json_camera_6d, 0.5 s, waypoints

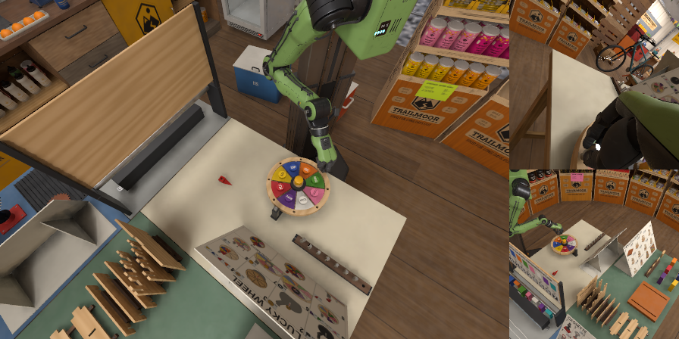R 257 -16 864, 0 55 84, 34 79 -51, 3, tips 15 38 124, 24 53 125, 6 57 125, -10 43 56. Base. Camera 849, -6 -46 -89
{"arm": {"position": [0.257, -0.016, 0.864], "rotation": [0.942, -0.282, 0.184, 0.337, 0.789, -0.514], "gripper": 0.003, "thumb": [0.015, 0.038, 0.124], "index": [0.024, 0.053, 0.125], "middle": [0.006, 0.057, 0.125], "ring": [-0.010, 0.043, 0.056]}, "base": [0.000, 0.000, 0.000]}

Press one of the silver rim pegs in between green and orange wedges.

{"arm": {"position": [0.258, -0.009, 0.877], "rotation": [0.938, -0.291, 0.189, 0.347, 0.788, -0.508], "gripper": 0.000, "thumb": [0.016, 0.053, 0.118], "index": [0.022, 0.048, 0.122], "middle": [0.005, 0.048, 0.121], "ring": [-0.010, 0.042, 0.056]}, "base": [0.000, 0.000, 0.000]}
